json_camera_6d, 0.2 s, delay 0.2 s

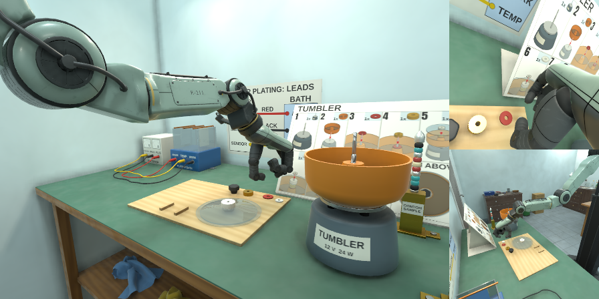R 128 85 671, 4 98 20, 92 -11 37, 18, tips 22 30 129, 23 82 130, 8 53 90, -13 49 80. Camera 272, -4 -98 -18
{"arm": {"position": [0.128, 0.085, 0.671], "rotation": [-0.384, -0.167, 0.908, 0.922, -0.115, 0.369], "gripper": 0.018, "thumb": [0.022, 0.030, 0.129], "index": [0.023, 0.082, 0.130], "middle": [0.008, 0.053, 0.090], "ring": [-0.013, 0.049, 0.080]}}

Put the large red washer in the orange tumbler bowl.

{"arm": {"position": [0.126, 0.128, 0.690], "rotation": [-0.383, -0.150, 0.911, 0.922, -0.112, 0.369], "gripper": 0.018, "thumb": [0.022, 0.030, 0.129], "index": [0.023, 0.083, 0.130], "middle": [0.009, 0.053, 0.090], "ring": [-0.013, 0.049, 0.080]}}
